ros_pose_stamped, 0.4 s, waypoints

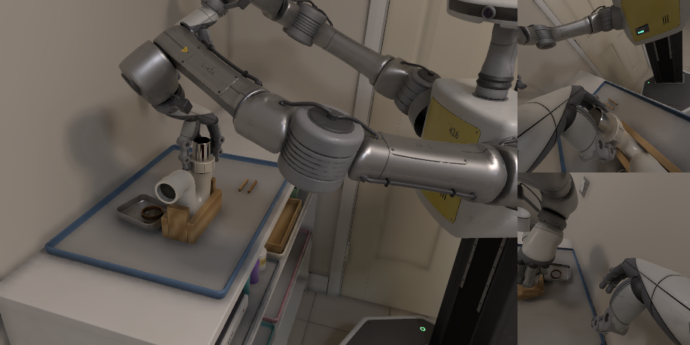R 688 -187 281, 0 1 -100, 94 35 1, 53, tips 13 16 134, 26 86 136, 6 86 136, -11 43 72. L 658 2 143, 0 0 -100, 66 75 0, 54, tips 13 -14 135, 27 -85 136, 6 -83 135, -11 -46 60. Camera 604 824 539, -8 -88 -46, -100 7 4
right_pose: {position: {x: 0.6878, y: -0.1868, z: 0.2809}, orientation: {x: 0.572, y: 0.821, z: 0.003, w: 0.000}}
right_gripper: {position: 0.0533}
right_thumb: {thumb_x: 0.0130, thumb_y: 0.0163, thumb_z: 0.1338}
right_index: {index_x: 0.0255, index_y: 0.0857, index_z: 0.1355}
right_middle: {middle_x: 0.0064, middle_y: 0.0859, middle_z: 0.1358}
right_ring: {ring_x: -0.0110, ring_y: 0.0433, ring_z: 0.0716}
left_pose: {position: {x: 0.6579, y: 0.0023, z: 0.1428}, orientation: {x: 0.353, y: 0.936, z: -0.002, w: 0.001}}
left_gripper: {position: 0.0535}
left_thumb: {thumb_x: 0.0126, thumb_y: -0.0143, thumb_z: 0.1345}
left_index: {index_x: 0.0268, index_y: -0.0850, index_z: 0.1357}
left_middle: {middle_x: 0.0064, middle_y: -0.0831, middle_z: 0.1352}
left_ring: {ring_x: -0.0111, ring_y: -0.0464, ring_z: 0.0603}

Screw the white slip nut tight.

right_pose: {position: {x: 0.6878, y: -0.1867, z: 0.2809}, orientation: {x: 0.572, y: 0.821, z: 0.003, w: 0.000}}
right_gripper: {position: 0.0535}
right_thumb: {thumb_x: 0.0133, thumb_y: 0.0164, thumb_z: 0.1338}
right_index: {index_x: 0.0255, index_y: 0.0852, index_z: 0.1355}
right_middle: {middle_x: 0.0064, middle_y: 0.0856, middle_z: 0.1357}
right_ring: {ring_x: -0.0110, ring_y: 0.0433, ring_z: 0.0708}
left_pose: {position: {x: 0.6587, y: 0.0036, z: 0.1428}, orientation: {x: 0.016, y: 1.000, z: 0.002, w: 0.002}}
left_gripper: {position: 0.0628}
left_thumb: {thumb_x: 0.0116, thumb_y: -0.0098, thumb_z: 0.1340}
left_index: {index_x: 0.0263, index_y: -0.0913, index_z: 0.1357}
left_middle: {middle_x: 0.0064, middle_y: -0.0898, middle_z: 0.1353}
left_ring: {ring_x: -0.0111, ring_y: -0.0454, ring_z: 0.0632}
